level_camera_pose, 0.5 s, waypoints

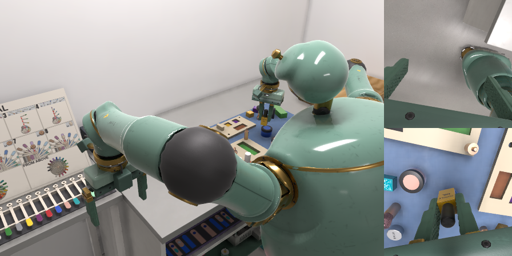R 288 636 1137, 0 100 1, -89 -1 46, 23. L -161 528 540, 0 100 0, 75 0 66, 110. Base. Camera 745, 0 52 86, 100 0 0
R572659534500600501411499546023 L460632385500600500575500566110 B500500500

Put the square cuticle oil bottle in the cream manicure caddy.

R558662492500600499436500577000
